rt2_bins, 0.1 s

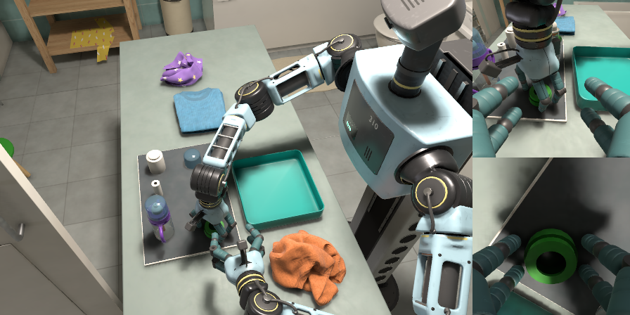R 507 21 33, 0 0 -100, 65 -76 1, 60, tips 19 -38 131, 19 38 131, -19 38 131, -19 -38 131. L 472 134 155, 5 -93 -37, -100 -5 -1, 66, tips 19 41 131, 19 -41 131, -19 -41 131, -19 41 131. Base. Camera 542 536 937, -13 -63 -76, -98 22 -2

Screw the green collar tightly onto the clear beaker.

0 128 128 128 128 128 128 117 128 128 128 128 128 128 128 128 128 128 128 128 128 128 128 128 128 128 104 128 128 128 128 128 128 128 128 128 128 128 128 128 128 128
